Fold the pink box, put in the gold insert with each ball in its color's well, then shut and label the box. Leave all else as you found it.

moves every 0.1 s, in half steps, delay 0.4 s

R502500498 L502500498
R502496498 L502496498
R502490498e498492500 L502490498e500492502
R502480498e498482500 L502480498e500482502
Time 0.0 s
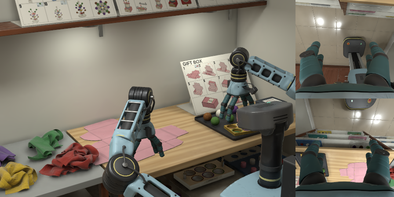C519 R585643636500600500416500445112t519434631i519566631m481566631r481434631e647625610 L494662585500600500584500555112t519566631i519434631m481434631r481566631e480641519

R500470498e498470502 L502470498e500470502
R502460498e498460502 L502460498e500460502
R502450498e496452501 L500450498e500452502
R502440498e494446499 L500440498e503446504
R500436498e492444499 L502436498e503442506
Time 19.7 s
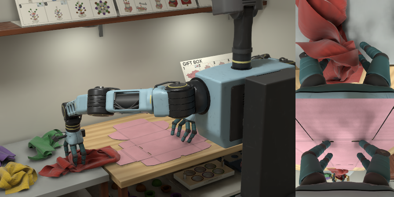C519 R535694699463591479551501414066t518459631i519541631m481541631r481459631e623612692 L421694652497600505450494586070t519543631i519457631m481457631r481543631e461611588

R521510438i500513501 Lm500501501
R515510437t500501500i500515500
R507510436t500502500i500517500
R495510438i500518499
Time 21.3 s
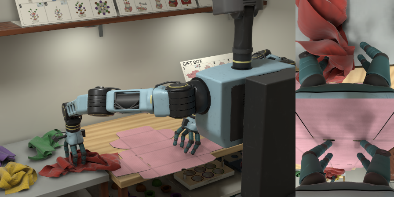C519 R536694671463591480550501413065t518463631i519544631m481541631r481459631e623609693 L422694652497600505450494586070t519543631i519457631m481457631r481543631e461611588

L498502498
Rt500494500i500508499 L497480496
L497456494
Ri500507500 L497436494
Ri500506500 L501426494
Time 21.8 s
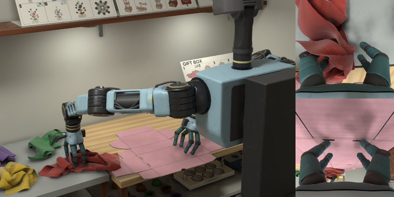C519 R536694671463591480550501413069t518458631i519544631m481541631r481459631e623609693 L422694652497600505450494586070t519543631i519457631m481457631r481543631e461611588

Rt500496501 L513426494
Ri500505500 L532432497
Rt500499500i500502500m500498500r500502500 L561452499498500498500
Rt500505500i500493500m500492500r500508500 L585472501m500499500
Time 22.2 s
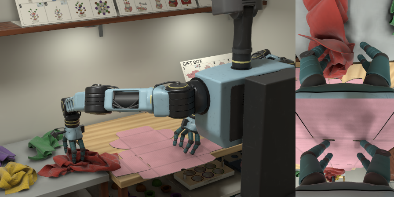C519 R535694671463591480550501413070t519458631i519544631m481541631r481459631e623608693 L421688651496600506450493586070t519543631i519457632m481457631r481543631e459608585

Rt500511499i500484499m500485498r500515498 L602490503
Rt500514499i500480498m500483498r500517498 L610496504495500497500
Rt500510500i500486499m500493499r500507499 L611502501
Rt500504500i500496500m500502500r500498500 L608508502
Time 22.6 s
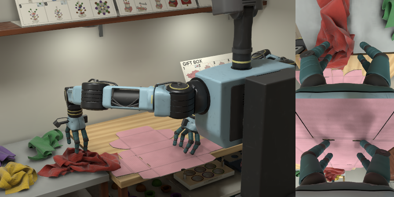C519 R535694671463591480550502413070t519457631i519543631m481540631r481460631e623608693 L427677651496600506450493586070t519543631i519457632m481457631r481543631e458603580

Rt500499501i500504501m500508501r500492501 L583528500e501500510
Rt500498501i500507501m500508501r500492501 L555544500
Rt500497501i500508501m500507501r500493501 L526540498
Ri500508501m500506501r500494501
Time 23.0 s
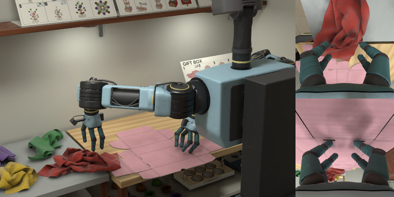C519 R535694671463591480550502413047t519465630i519528630m481526630r481474630e623609693 L444677652497600505450494586070t519543631i519457632m481457631r481543631e457600576

Rt500497500 L504508499500500498500
Ri500507500m500503500r500497500
Rm500502500r500498500
Rt500497501m500502500r500498500
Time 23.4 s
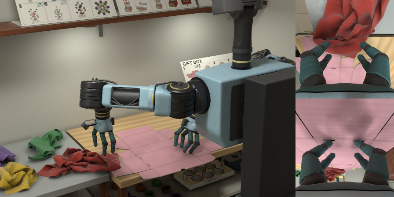C519 R535694671463591480550502413051t519464631i519531631m481535631r481465631e623608693 L453682652497600504450495586070t519543631i519457632m481457631r481543631e457601577

hold
Rt500497501i500505501 L500500498
L498502498
hold
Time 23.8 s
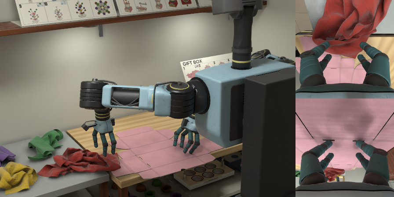C519 R535694671463591480550501413055t519463630i519534630m481538631r481462631e623608693 L453683652498600504450496586070t519543631i519457632m481457631r481543631e457601578

hold
L500500500
hold
Rt500496500
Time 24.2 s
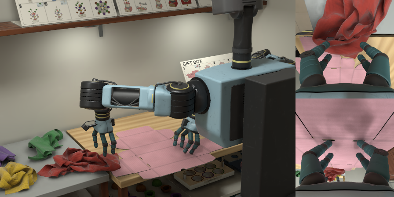C519 R535694671463591480550501413057t519463631i519537631m481539631r481461631e623608693 L453683651498600504450496586070t519543631i519457632m481457631r481543631e457601578

Rm500501500r500499500
L502510500
L504526501498500500500
R500508498 L504538501
L504542501
L504538499
L502532500
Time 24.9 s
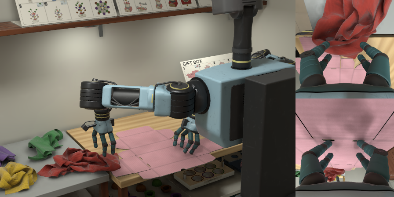C519 R535694671463591480550501413057t519463630i519536631m481539631r481461631e623609693 L452683652498600504450496586070t519543631i519457632m481457631r481543631e457602578

L502522500
L502514500
hold
Li500500499
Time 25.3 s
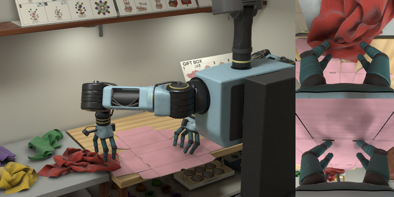C519 R535694671463591480550501413057t519463630i519536631m481539631r481461631e623609693 L453689652498600503450497586070t519543631i519457632m481457631r481543631e458604580

hold
hold
hold
hold
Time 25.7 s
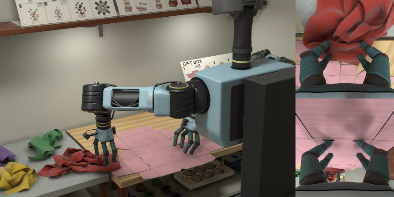C519 R535694671463591480550501413057t519463630i519536631m481539631r481461631e623609693 L453693652498600503450497586070t519543631i519457632m481457631r481543631e458605581

hold
L500502500i500501500
L500504500t500494500i500510500m500509500r500491500
Lt500489499i500518499m500517499r500483499
L502506500t500485498i500523497m500523497r500478497
Lt500486498i500519497m500518497r500482497
L502506500t500490499
L500504500t500494500i500505500m500504500r500495500
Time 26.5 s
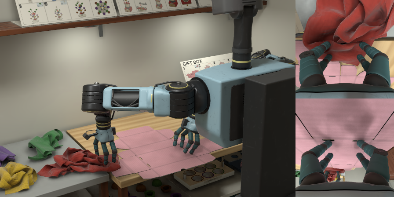C519 R535694671463591480550501413057t519463630i519536631m481539631r481461631e623609693 L453693652498600503450497586062t519540631i519461631m481461631r481539631e458606581

L500506500m500501501r500499501
Lt500498501i500500501m500499501r500501501
L500506500t500499501i500499501m500498501r500502501
hold
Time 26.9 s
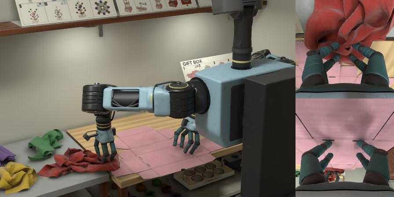C519 R535694671463591480550501413057t519463630i519536631m481539631r481461631e623609693 L453694652498600503450497586027t519524629i519481628m481481629r481519629e458606581

hold
Lm500499501r500501501
Li500499502r500501501
Li500498502m500498501r500502501
Lt500504501i500494502m500495501r500505501
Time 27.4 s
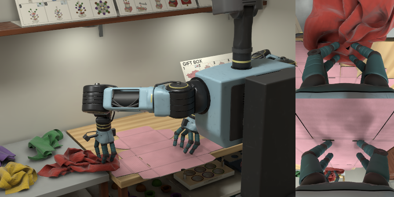C519 R535694671463591480550501413057t519463630i519536631m481539631r481461631e623609693 L453695652498600503450497586025t519522630i519481629m481480630r481520630e458606582

Lt500510501i500488502m500490501r500510501
Lt500512500i500485501m500487500r500513500
L502504498t500509500i500484501
Li500485501
Lt500502500i500485501
Li500486501
